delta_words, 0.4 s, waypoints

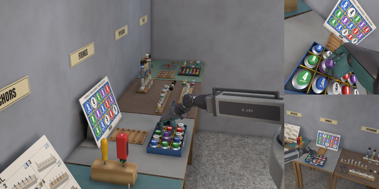R 121 759 1383, -2 100 2, -92 -3 39, 25, tips 15 26 122, 24 65 123, 6 67 123, -8 29 64, -17 31 57. Base. Camera 1639, 0 36 93, 100 1 0

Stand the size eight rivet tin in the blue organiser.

R down 24 close 15t502515495i499491498m500494498r500500499l501500501 B500500500
